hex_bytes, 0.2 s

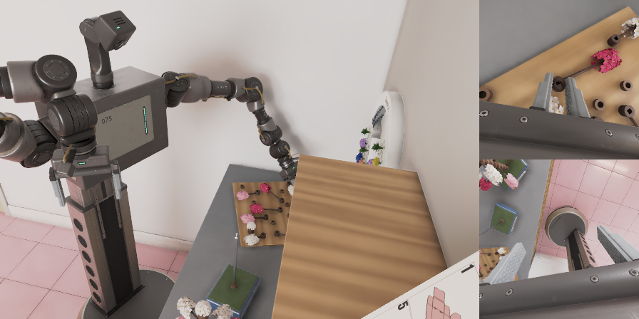R -317 547 665, 0 100 0, -96 0 -28, 110. L 330 1027 1355, 52 74 -42, -63 0 -78, 20. Base. Camera 1086, 2 54 84, 100 -5 0

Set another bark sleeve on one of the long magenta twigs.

8008008008008008000008028178708D8801708D8E800800800
